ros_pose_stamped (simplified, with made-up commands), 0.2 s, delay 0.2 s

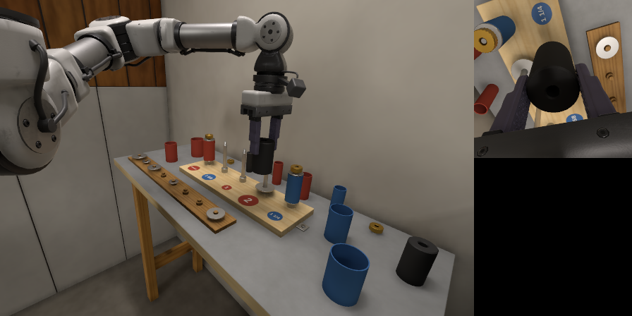R 597 -207 180, -1 0 -100, -89 46 1, 48. Base. Camera 137 -335 327, 86 36 -35, 40 -92 4
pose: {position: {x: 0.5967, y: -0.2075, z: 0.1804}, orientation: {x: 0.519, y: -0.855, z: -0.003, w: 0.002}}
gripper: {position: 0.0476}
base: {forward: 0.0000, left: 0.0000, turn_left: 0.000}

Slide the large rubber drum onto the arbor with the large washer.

pose: {position: {x: 0.6713, y: -0.2001, z: 0.2060}, orientation: {x: 0.519, y: -0.855, z: -0.002, w: -0.001}}
gripper: {position: 0.0418}
